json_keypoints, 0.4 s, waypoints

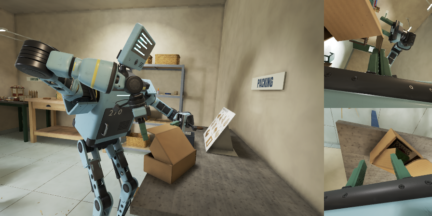R 486 -192 199, 16 20 -97, -76 65 1, 55. L 454 76 191, 0 -100 0, 9 0 100, 2. Base. Camera 903 -655 391, -58 80 -12, 81 59 5
{"right": {"points": [466.4, -216.4, 314.9, 514.2, -216.6, 198.7, 456.8, -168.1, 199.2]}, "left": {"points": [453.3, 195.5, 190.6, 454.6, 75.5, 201.5, 452.7, 75.5, 179.6]}, "base": [0.0, 0.0, 0.000]}

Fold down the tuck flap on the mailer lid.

{"right": {"points": [504.0, -135.7, 349.3, 529.5, -131.7, 226.2, 458.2, -109.7, 235.1]}, "left": {"points": [455.2, 195.5, 167.6, 450.6, 75.5, 176.4, 460.0, 75.5, 158.4]}}
